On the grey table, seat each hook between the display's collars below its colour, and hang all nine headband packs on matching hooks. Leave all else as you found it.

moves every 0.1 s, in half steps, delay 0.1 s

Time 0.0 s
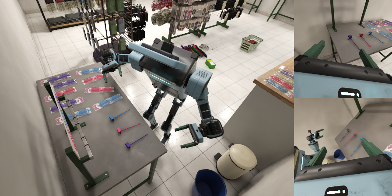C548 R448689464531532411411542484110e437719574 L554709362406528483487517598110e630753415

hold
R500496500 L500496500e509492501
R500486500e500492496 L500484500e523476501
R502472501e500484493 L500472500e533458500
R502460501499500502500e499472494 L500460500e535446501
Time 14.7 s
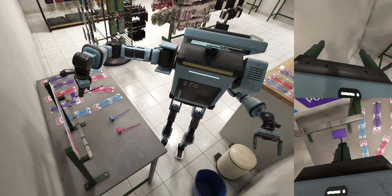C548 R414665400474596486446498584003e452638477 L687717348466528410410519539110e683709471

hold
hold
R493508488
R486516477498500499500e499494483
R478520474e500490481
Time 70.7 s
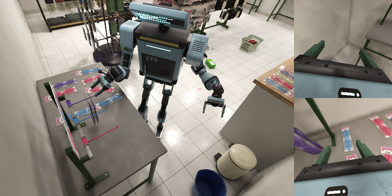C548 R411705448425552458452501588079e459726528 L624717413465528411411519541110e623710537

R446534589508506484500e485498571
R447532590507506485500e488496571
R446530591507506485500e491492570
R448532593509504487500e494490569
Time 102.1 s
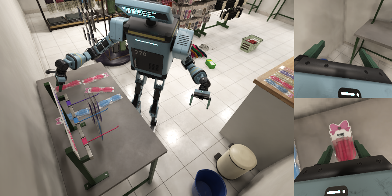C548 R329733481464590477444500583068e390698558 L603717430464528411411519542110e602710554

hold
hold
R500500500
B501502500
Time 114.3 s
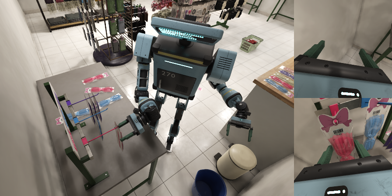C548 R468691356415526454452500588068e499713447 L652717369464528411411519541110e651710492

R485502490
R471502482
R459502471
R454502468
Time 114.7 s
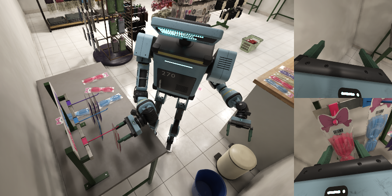C548 R464691353415526454453500588068e497712446 L652717369464528411411519541110e651710492

R459502471
R466502478
R475502484
hold
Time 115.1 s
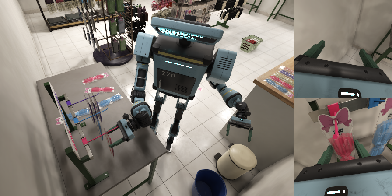C548 R455692347415526454453500588068e493709442 L652717369464528411411519541110e651710492

R497502498
R500500500
hold
R500500500502500501511
hold
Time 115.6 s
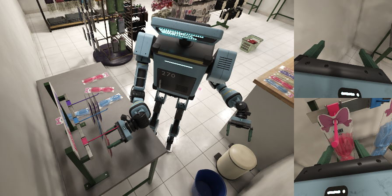C548 R453692346415526454453500588068e492709442 L652717369464528411411519541110e651710492

R500500500500500500500
hold
R503500502
R517500511
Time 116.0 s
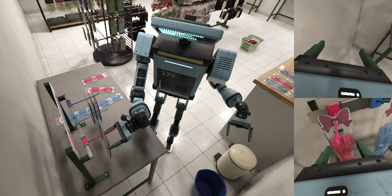C548 R453692346415526454453499588079e492709442 L652717369464528411411519541110e651710492

R533500523
R539506546500498496500
R534514569504498490500
R507524585509498487500
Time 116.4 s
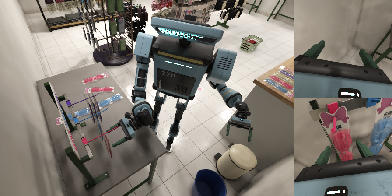C548 R459692351416527454452500588079e495712445 L652717369464528411411519541110e651710492

R482530595511496483500
R466534597513496480500
R462536597515496481500
R461536594515496481500
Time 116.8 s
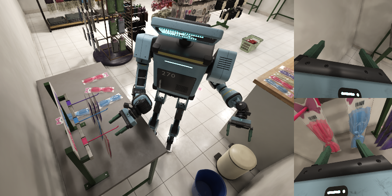C548 R457698371421541454449500586079e494720460 L652717369464528411411519541110e651710492

R463536595513496480500
R465534596513498480500
R466534597513498480500
R465536596513496480500e491510573
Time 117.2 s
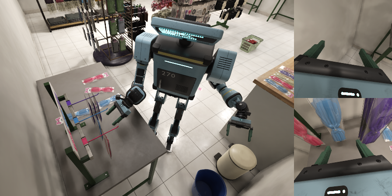C548 R450706392430556456446499584079e490725475 L652717369464528411411519541110e651710492

R465536596512496481500e493508574
R464538593512496481500e491504573
R462540592515498481500e487498572
R459540590515498481500e471490579
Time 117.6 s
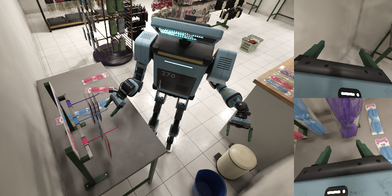C548 R442714413441569459443500582079e488727492 L652718369464528411411519542110e651710493

R459542590516498479500e443476596
R460546593517496477500e427462610
R460540593517496477500e426448612
R461540594517498477500e433436609
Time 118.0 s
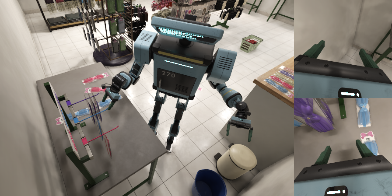C548 R433723433453582466441500581079e478721513 L652717369464528411411519541110e651709492

R463536595518498476500e439424606
R466536590518498476500e459432586
R468536579516498479500e472442565
R477538547511500486500e479460541
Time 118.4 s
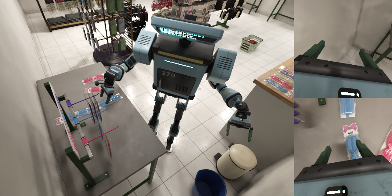C548 R425731453469592477440500580079e466707534 L652717369464528411411520541110e651709492

R486532517e486478517
R493520503501500498500
hold
hold
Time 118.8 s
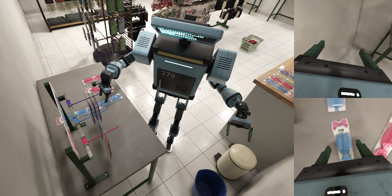C548 R422738459475595481440500580079e463701540 L652717369464528411411519541110e651710493

hold
R498514496
R494530491
R490542489500502500500
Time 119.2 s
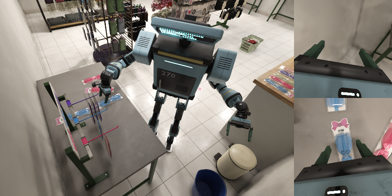C548 R421740459475595481440500580079e463702540 L652717369464528411411519541110e651710492

R488548490
R491544492e508514488
R493530493
R495514497
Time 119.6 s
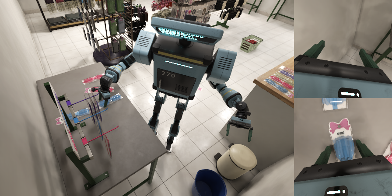C548 R419749456475595482440500580079e463704538 L652717369464528411411519541110e651710492

R498506499
hold
R502500501500500500497
R500500500500500500496
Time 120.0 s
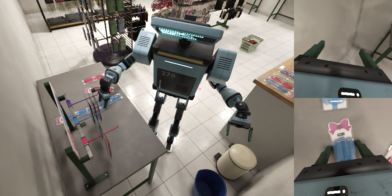C548 R419750456475595481440500580079e464704537 L652717369464528411411519541110e651710492

R500500500
R500500500500500500497
hold
R500500500500500500497
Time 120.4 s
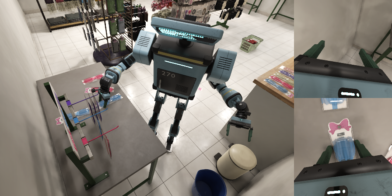C548 R419750456475595481440500580072e464704537 L652717369464528411411519541110e651710492

hold
R500500500500500500497
hold
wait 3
R500480500
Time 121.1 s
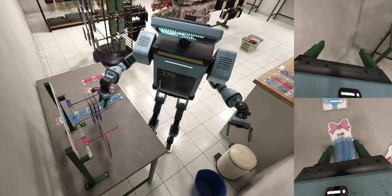C548 R419750456475595481440500580068e464704537 L652717369464528411411519541110e651710492

R504460498499500502500
R523450479496502510500e500504496
R547450459493504519500e512518484
R563452443488506526500e516528475
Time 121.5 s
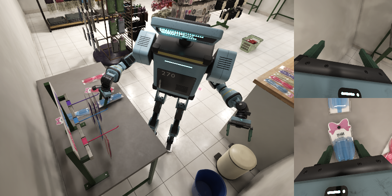C548 R422742453470593480441499581068e463704537 L652717369464528411411520541110e651710492

R566454438486506529500e517532463
R561456434487506532500e514534452
R553454432484506532500e511534443
R546452432484504532500e511534438
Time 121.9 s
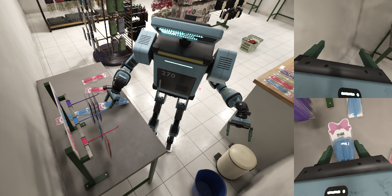C548 R436732440449582473446494584068e466711529 L652717369464528411411520541110e651710492

R539452435484502532500
R534448436482502531500
R531452441482502531500
R525454447480500532500
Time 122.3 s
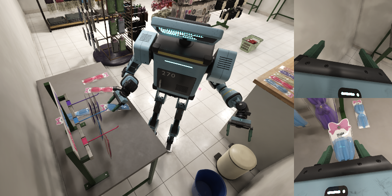C548 R444721426431563465450492586068e468717516 L652717369465528411411520541110e651709492

R520456454480498532500
R517458459479496529500
R514460464477496528500
R512462467477494528500
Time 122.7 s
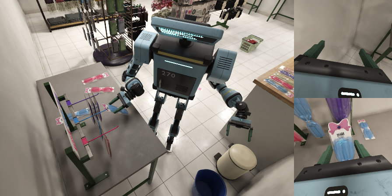C548 R449712416419540457450493586068e470720507 L652717369465528411411519541110e651709492

R509462470477492528500
R509462470476494527500
R512462470476494527500
R517460466477494528500
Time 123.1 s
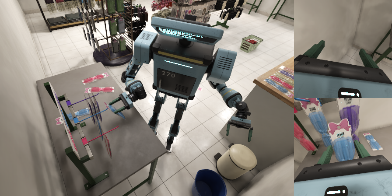C548 R451703409416514448447498585068e469720506 L652717369464528411411519541110e651709492

R519458462477496528500
R526458455479498529500
R531456451479498529500
R533456448479498529500
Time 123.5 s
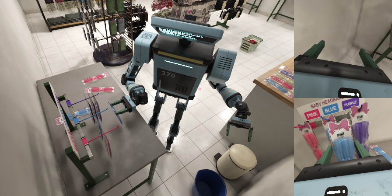C548 R456694400417487446445500584068e470721499 L652717369465528411411519541110e651709492

R528462452481500526500
R510476462489500517500
R492488471495500508500
R488496485
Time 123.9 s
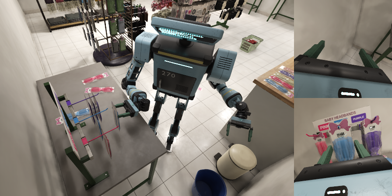C548 R460687391421468448445500584068e472721488 L652717369464528411411519541110e651709492

R495498497
hold
hold
R492496490
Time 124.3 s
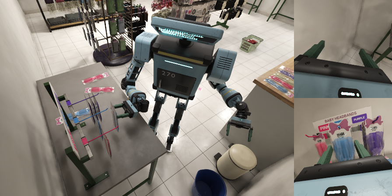C548 R459687390421467448445500584068e471721487 L652717369464528411411519541110e651709492

R484490480500502500500
R480488480
R479490484
R483496489
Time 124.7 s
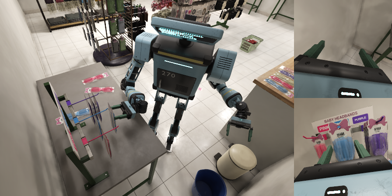C548 R456685386420467449446500584068e470720484 L652717369464528411411519541110e651709492

R487500491
R488502492
R490504494
R492508495
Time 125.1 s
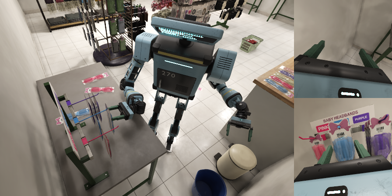C548 R453685385420467449446500584068e469720483 L652717369464528411411519541110e651709492

R492508495
R488504492
R485502490
R473502483
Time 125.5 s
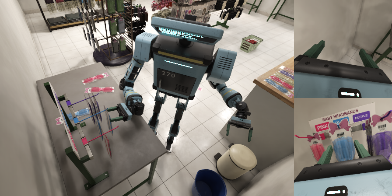C548 R450686383420467449446500584068e468719482 L652717369464528411411519541110e651709492

R461502475
R461502475
R472504480
R488502490
